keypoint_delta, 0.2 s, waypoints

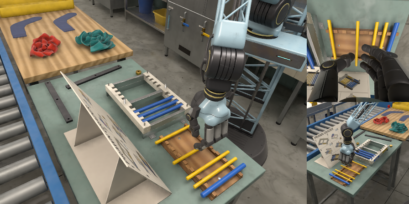R 185 548 501, -2 100 2, 56 3 -83, 17, tips 0 -21 176, 30 19 178, 0 19 178, -30 19 178. Base. Camera 1415, 3 63 77, 100 -5 0

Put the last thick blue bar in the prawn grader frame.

R529500457509502489503499496t500500500i500500500m500500500r500500500
